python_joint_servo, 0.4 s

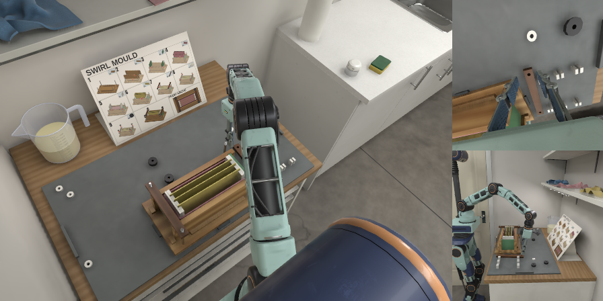R joints 26 58 -9 65 4 66 -30, 531 -319 70, -17 2 -99, -5 -100 -1, 48. Torso joints 447. Base. Camera -1 222 1052, 42 -39 -82, -60 -80 8
arm.servo_j([0.453, 1.015, -0.153, 1.128, 0.062, 1.161, -0.526])
arm.gripper.move(0.048)
torso.move(0.447)
base.move(0.000, 0.000, 0.000)

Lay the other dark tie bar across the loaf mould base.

arm.servo_j([0.454, 1.042, -0.155, 1.143, 0.060, 1.114, -0.524])
